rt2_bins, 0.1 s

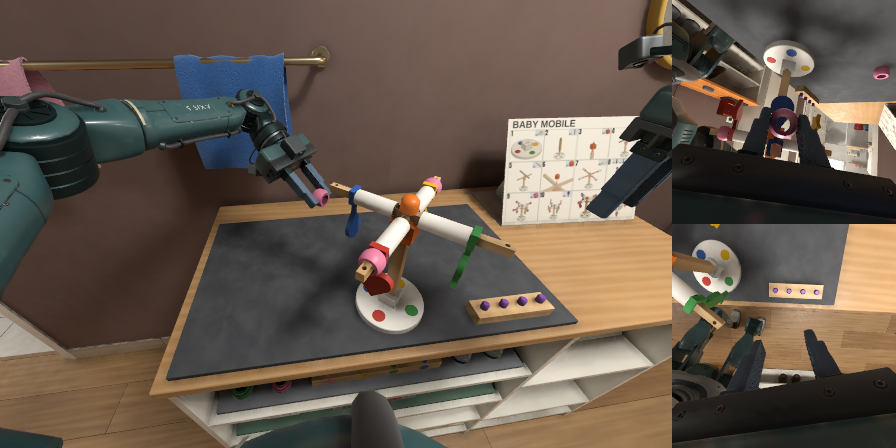R 403 -289 1157, 6 4 -100, 50 -87 -1, 48. L 527 94 1054, -39 -68 -62, 87 -49 0, 31. Base. Head 7 39. Camera 114 10 1323, 77 9 -63, 12 -99 0

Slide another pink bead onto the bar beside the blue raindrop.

0 128 128 128 128 128 128 144 128 128 128 128 128 128 254 128 128 128 128 128
